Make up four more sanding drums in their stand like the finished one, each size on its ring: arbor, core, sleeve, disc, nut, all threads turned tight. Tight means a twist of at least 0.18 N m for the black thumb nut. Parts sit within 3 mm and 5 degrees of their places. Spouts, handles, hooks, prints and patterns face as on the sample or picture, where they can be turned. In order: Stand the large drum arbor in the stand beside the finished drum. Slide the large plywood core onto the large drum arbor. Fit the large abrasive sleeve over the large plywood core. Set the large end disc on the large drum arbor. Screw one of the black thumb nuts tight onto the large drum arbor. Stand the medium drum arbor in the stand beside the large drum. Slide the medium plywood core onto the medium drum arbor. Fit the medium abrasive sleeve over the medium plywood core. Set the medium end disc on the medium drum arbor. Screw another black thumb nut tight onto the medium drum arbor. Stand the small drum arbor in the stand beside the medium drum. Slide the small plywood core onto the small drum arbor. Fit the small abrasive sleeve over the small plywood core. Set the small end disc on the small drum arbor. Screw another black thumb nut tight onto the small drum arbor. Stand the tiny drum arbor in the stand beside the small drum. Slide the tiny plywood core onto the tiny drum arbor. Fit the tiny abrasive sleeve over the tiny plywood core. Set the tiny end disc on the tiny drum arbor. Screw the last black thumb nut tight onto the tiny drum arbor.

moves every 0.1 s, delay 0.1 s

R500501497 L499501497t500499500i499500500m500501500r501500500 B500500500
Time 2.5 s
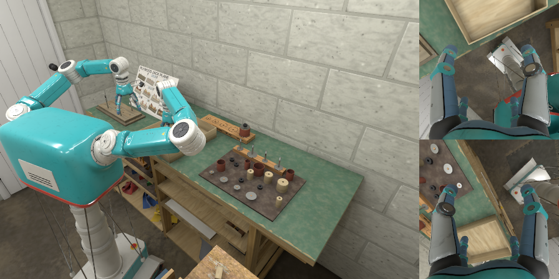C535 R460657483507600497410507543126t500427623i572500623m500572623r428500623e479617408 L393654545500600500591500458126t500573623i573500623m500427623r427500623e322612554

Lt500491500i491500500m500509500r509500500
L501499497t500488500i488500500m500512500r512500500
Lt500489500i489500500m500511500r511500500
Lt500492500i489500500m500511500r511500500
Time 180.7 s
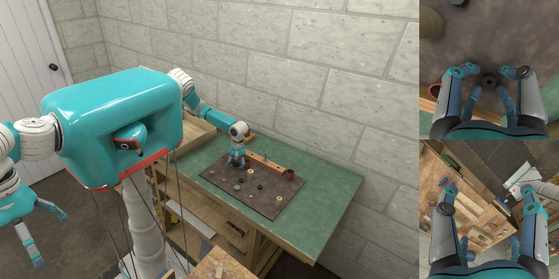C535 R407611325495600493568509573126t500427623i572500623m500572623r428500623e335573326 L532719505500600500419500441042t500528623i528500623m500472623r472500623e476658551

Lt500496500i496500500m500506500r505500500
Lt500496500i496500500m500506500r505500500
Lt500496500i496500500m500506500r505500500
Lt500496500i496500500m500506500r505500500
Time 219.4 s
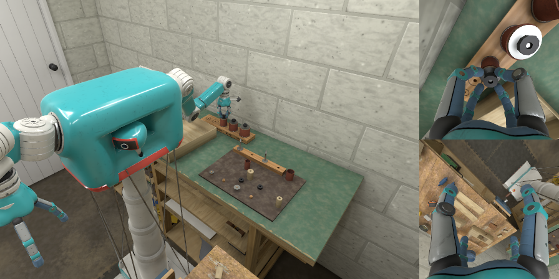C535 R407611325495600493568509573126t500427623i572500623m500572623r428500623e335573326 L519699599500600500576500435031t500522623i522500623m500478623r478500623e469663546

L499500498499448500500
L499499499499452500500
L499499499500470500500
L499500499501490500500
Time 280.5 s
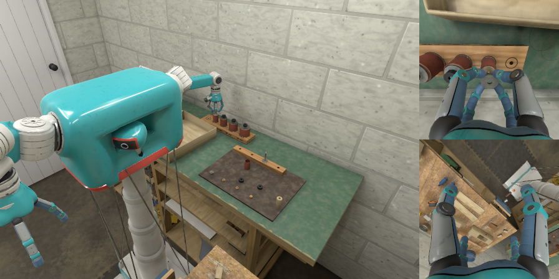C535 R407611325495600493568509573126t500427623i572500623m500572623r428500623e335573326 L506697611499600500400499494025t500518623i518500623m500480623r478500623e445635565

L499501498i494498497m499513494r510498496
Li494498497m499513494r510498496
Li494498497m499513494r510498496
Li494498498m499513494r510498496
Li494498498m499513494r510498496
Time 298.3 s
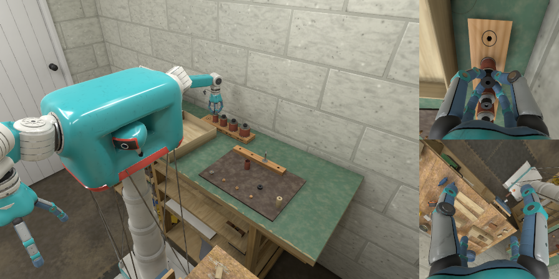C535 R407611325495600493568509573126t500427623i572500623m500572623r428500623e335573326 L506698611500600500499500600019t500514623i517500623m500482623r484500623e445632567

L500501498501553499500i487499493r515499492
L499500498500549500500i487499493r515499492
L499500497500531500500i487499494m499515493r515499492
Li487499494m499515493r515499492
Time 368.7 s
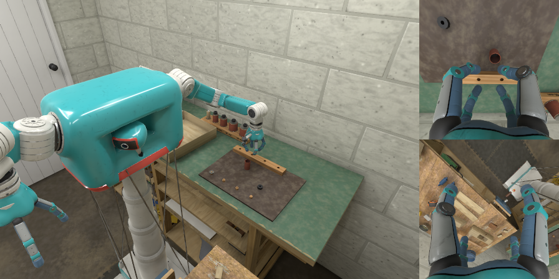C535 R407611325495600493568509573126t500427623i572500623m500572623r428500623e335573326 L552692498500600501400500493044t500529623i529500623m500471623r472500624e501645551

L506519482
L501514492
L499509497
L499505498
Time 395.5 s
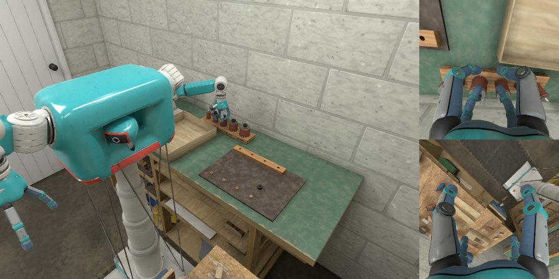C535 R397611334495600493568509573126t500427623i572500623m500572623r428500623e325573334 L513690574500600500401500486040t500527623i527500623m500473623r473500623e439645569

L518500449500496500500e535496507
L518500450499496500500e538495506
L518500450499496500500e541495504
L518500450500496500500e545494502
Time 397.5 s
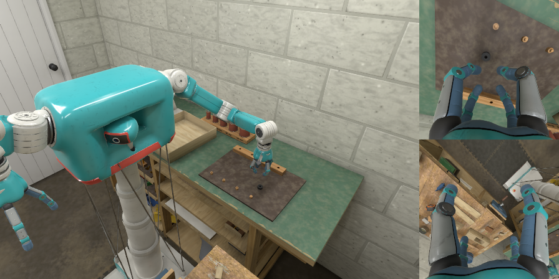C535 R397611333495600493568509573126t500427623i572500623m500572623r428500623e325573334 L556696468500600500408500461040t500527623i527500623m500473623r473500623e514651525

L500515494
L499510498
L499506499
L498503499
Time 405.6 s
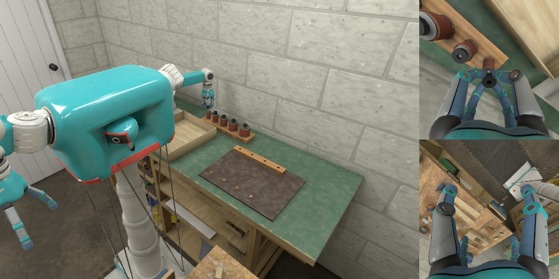C535 R397611334495600493568509573126t500427623i572500623m500572623r428500623e325573334 L494695621500600500427500432020t500517623i516500623m500483623r483500623e434636573

Lm502515492
Lm502515492
Lm502515493
Lm502515493
Lm502515493
Lm502515493
Lm502515493
Lm502515492
Li485500492m502515492
L500500497m502515493
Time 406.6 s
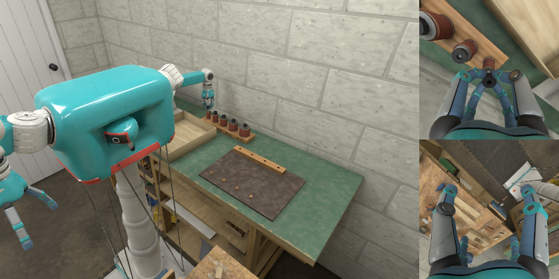C535 R397611334495600493568509573126t500427623i572500623m500572623r428500623e325573334 L494695621500600500427500432020t500517623i516500623m500483623r483500623e434636573

Lm502515493
Lm502515493
Lm502515493
Lm502515493
L499501498m502515493
L500502498m502515493
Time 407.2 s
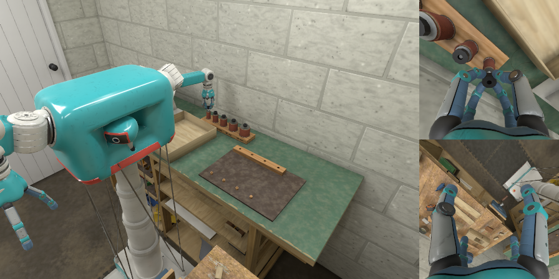C535 R397611334495600493568509573126t500427623i572500623m500572623r428500623e325573334 L495695620500600500427500432020t500517623i516500623m500483623r483500623e434636573

L500503498m502515493
L499503498m502515493
L499504497m502515493
L499505497m502515493
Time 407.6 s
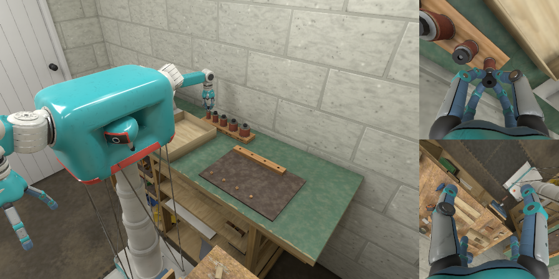C535 R397611334495600493568509573126t500427623i572500623m500572623r428500623e325573334 L495696621500600500427500432020t500516623i516500623m500483623r483500623e435636573

L499505498m502515493
L499506498m502516492r514500493
L499507498t500488495i483500491m502518491r516500492
Lt500487494i481500490m502520490r518500491
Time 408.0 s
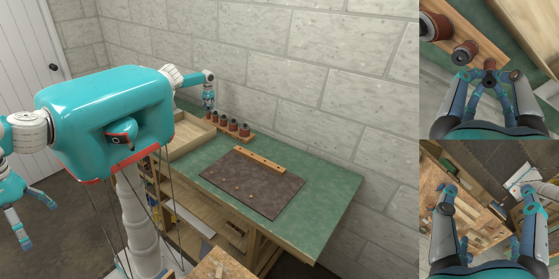C535 R397611333495600493568509573126t500427623i572500623m500572623r428500623e325573334 L495697620500600500427500432020t500516623i516500623m500483623r483500623e435637573

Lt500486493i480500489m502520489r518500491
Lm502520489
Lm502520490
Lm502520490
L499503498m502520490
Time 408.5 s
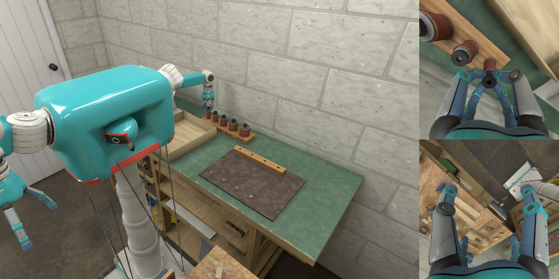C535 R397611333495600493568509573126t500427623i572500623m500572623r428500623e325573334 L495697620500600500427500432019t500516623i516500623m500484623r483500622e435637573

L499500498m502520490
L499499498m502520489
L499498498m502520489
L499498498t500490495i485500492m502515493r512500494
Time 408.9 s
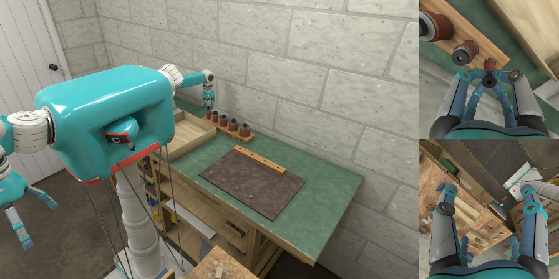C535 R397611334495600493568509573126t500427623i572500623m500572623r428500623e325573334 L495696620500600500427500432019t500516623i516500623m500484623r483500623e435636573

L499498498m502515493
Lm502515493
Lm502515492
Lm502515492
Lm502515492
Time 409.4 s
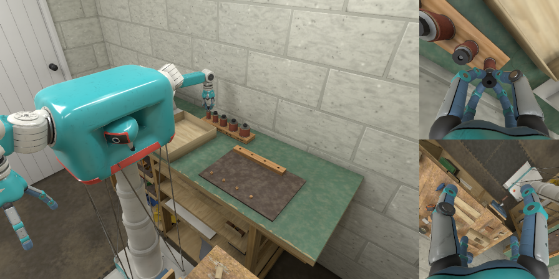C535 R397611334495600493568509573126t500427623i572500623m500572623r428500623e325573334 L495696620500600500427500432020t500516623i516500623m500483623r483500623e435636573

Lm502515492
L498501499m502515493
Lm502515493
L498501499m502515493
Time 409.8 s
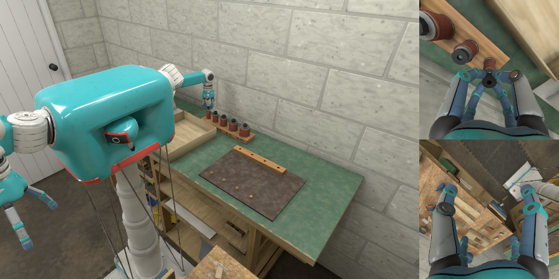C535 R397611334495600493568509573126t500427623i572500623m500572623r428500623e325573334 L495696621500600500427500432020t500516623i516500623m500483623r483500623e435636573

L499502498m502515493
L499504498m502515492
L499505498m502515492
L499505498m502515493
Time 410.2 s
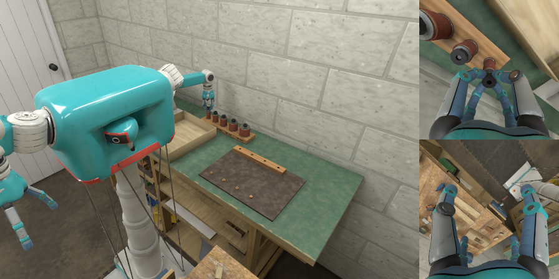C535 R397611334495600493568509573126t500427623i572500623m500572623r428500623e325573334 L495697621500600500427500432020t500516623i516500623m500483623r483500623e435636573

L499504498m502515493
Lm502515493
L498501498i485500493m502515493
Lm502515493
Lm503515493
L499501498500502500500t501488494i482500491m503518491r516500492
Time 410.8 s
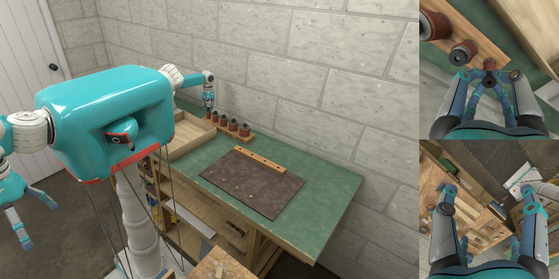C535 R397611334495600493568509573126t500427623i572500623m500572623r428500623e325573334 L495698621500600500427500432020t500516623i516500623m500483623r483500623e435637573

L499501498500511500500t501487493i481500489m503520489r518500491
L498501498501524500500t501486493i480500489m503521489r519500490
L499501498501538500500t500490495i485500492m503515493r512500494
L499501498500548500500i484500492m503516492r513500494
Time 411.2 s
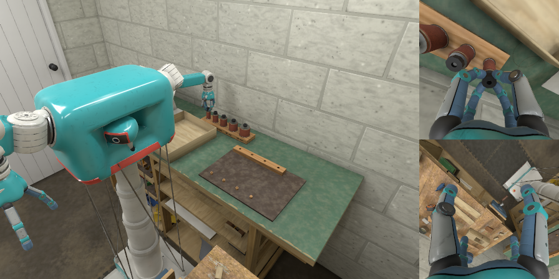C535 R397611334495600493568509573126t500427623i572500623m500572623r428500623e325573334 L495698621500600500412500453019t500516623i516500623m500483623r483500623e435636573

L498501498500552500500i485500493m503515493r512500495
L499501498500554500500i484500492m503516492r513500494
L499501498500554500500t501488494i482500491m503518491r516500492e520505502
L499501498501553499500t501487494i481500490m503520490r518500491
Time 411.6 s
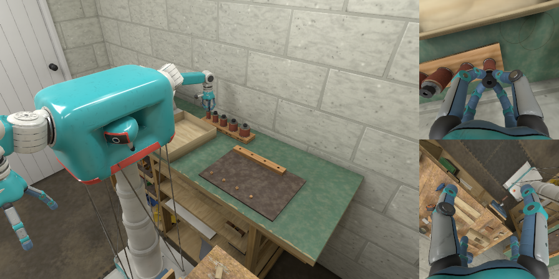C535 R397611334495600493568509573126t500427623i572500623m500572623r428500623e325573334 L495698621500600500404500530020t500516623i516500623m500483623r483500623e435631576

L499501498501554499500t501488494i482500491m503518491r516500492e519505502
L499501498500554500500t501487493i481500490m503519490r517500491e521505502
L499501498500554500500t501490495i485500492m503515492r512500494
L499501498501554500500m503515492e520505502
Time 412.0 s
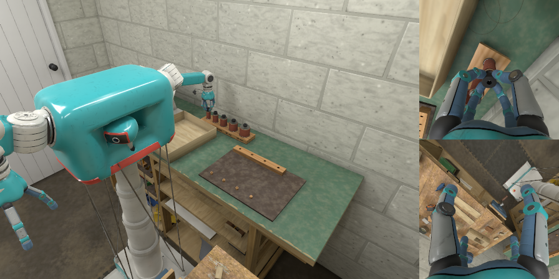C535 R397611334495600493568509573126t500427623i572500623m500572623r428500623e325573334 L495698621500600500447500584020t500516623i516500623m500483623r483500623e435632575

L499501498501554500500t501489495i483500492m503517492r514500493
L499501497500554500500t501490495i485500493m503515493r513500494
L499501498500553500500t501489495i483500492m503517492r515500493
L499501498500550500500i484500492m503516493r513500494e520499505
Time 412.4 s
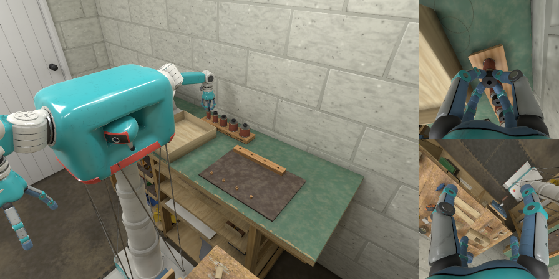C535 R397611334495600493568509573126t500427623i572500623m500572623r428500623e325573334 L495698621500600500534501594020t500517623i516500623m500483623r483500623e435630576

L499501497500531500500t501488494i482500491m503518491r516500492
L499501497500511500500t501490495i485500492m503515492r512500494
Lt501489494i483500491m503517491r514500493
Lt501487493i481500490m503519490r516500491
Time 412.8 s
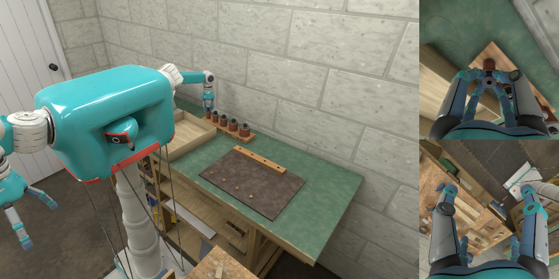C535 R397611334495600493568509573126t500427623i572500623m500572623r428500623e325573334 L495698621499600500567501574020t500517623i516500623m500483623r483500623e435628577

Lt500490495i485500493m502515493r513500494
L499501497500497499500t500497499i495500498m501505498r505500498
L499501497500495499500t500501500i501500500m500499500r499500500
L499501498500496500500t500502500i502500500m500498500r498500500
L499501498500497500500t500503500i503500500m500497500r497500500
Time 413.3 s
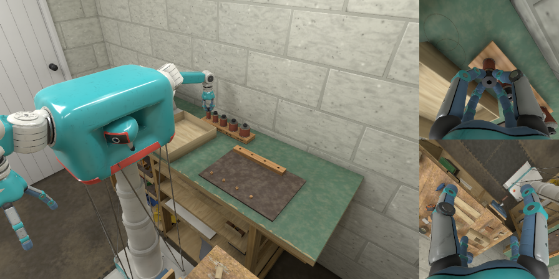C535 R397611334495600493568509573126t500427623i572500623m500572623r428500623e325573334 L495698621500600500564500577022t500518623i517500623m500482623r482500623e434629576

L498501498500490500500t500503500i503500500m500496500r496500500
L498501498500479500500t500503500r497500500
L499500498500465500500i502500500
L499500498500452500500i502500500
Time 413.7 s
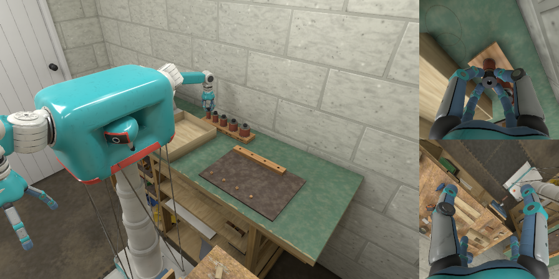C535 R397611334495600493568509573126t500427623i572500623m500572623r428500623e325573334 L495698621500600500550500587029t500521623i520500623m500479623r479500623e434629576

L499500498499446500500
L499500498499445500500
L499500498500445500500e522516497
L499500497500446500500
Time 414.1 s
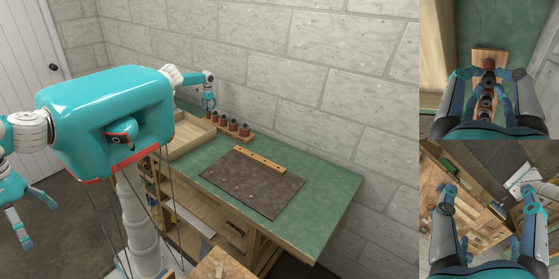C535 R397611334495600493568509573126t500427623i572500623m500572623r428500623e325573334 L495698621500600499475501597031t500522623i522500623m500478624r478500623e435633575

L499501497500446500500
L499501498500446500500
L499500498499445500500
L499500498499445499500
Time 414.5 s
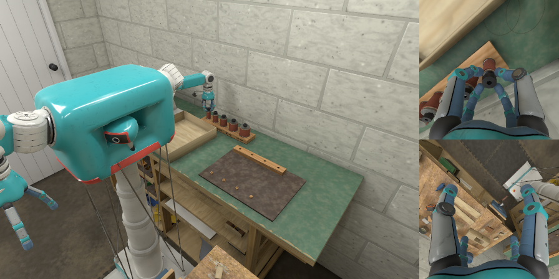C535 R397611334495600493568509573126t500427623i572500623m500572623r428500623e325573334 L495698621500600500412500548031t500522623i522500623m500478624r478500623e436639572

L499500498500445500500e524514497
L499500498500445500500
L499500498500446500500
L499500498499446500500
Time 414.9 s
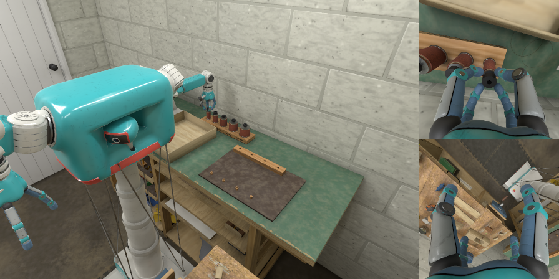C535 R397611334495600493568509573126t500427623i572500623m500572623r428500623e325573334 L495698621500600500403500477031t500522623i522500623m500478624r478500623e438645569

L499500498499446499500
L499500498500446500500
L500500498500446500500e530510496
L500500498500446500500
